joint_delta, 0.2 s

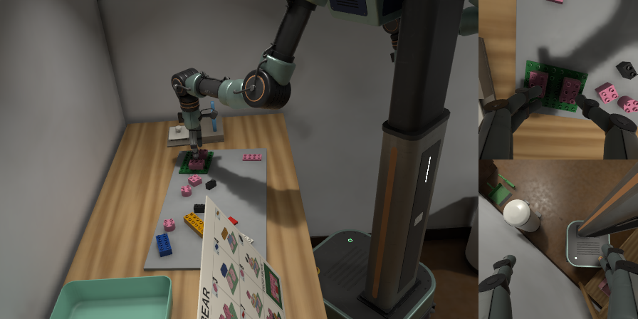R joints -58 4 140 0 -102 -91, 45 -257 163, -34 -5 -94, -7 100 -3, 126, tips 0 -75 146, 12 74 147, -12 74 147. L joints 2 25 83 25 -86 -42, 422 401 75, 0 0 -100, -77 63 0, 50, tips 0 35 145, 12 -33 146, -12 -33 146. Torso joints 862. Base. Camera -647 1112 839, 65 -54 -54, -67 -74 -7

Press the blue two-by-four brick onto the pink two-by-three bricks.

R500501499500501500500 L423600533605548677501t500501501i500499500m500499500 B500500500
